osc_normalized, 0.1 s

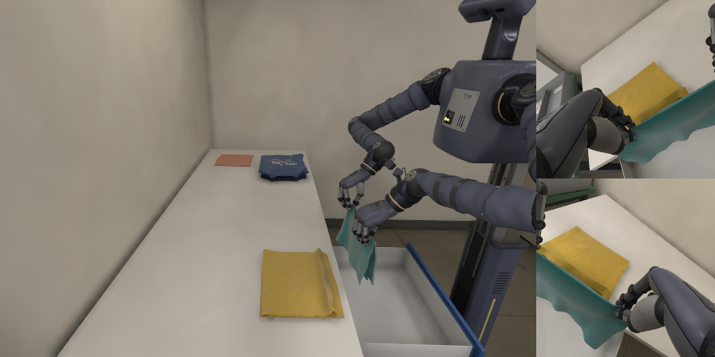R 399 -31 1001, -1 12 -99, 100 5 0, 0, tips 16 37 124, 22 52 126, 6 52 124, -12 47 122, -27 49 109. L 405 153 1001, 0 -13 -99, -100 8 -1, 1, tips 16 -34 125, 22 -51 126, 3 -51 125, -13 -47 122, -28 -49 109. Base. Camera 687 900 1487, 0 -93 -38, -100 0 0

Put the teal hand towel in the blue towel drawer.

[-0.066, 0.065, -0.028, 0.000, 0.000, 0.000, 1.00, 0.000, 0.000, 0.000, 0.000, 0.000, 0.000, 0.000, 0.000, 0.000, 0.000, 0.000, 0.000, 0.000, 0.000, 0.000, -0.069, 0.063, -0.023, 0.000, 0.000, 0.000, 1.00, 0.000, 0.000, 0.000, 0.000, 0.000, 0.000, 0.000, 0.000, 0.000, 0.000, 0.000, 0.000, 0.000, 0.000, 0.000, 0.000, 0.000, 0.000]
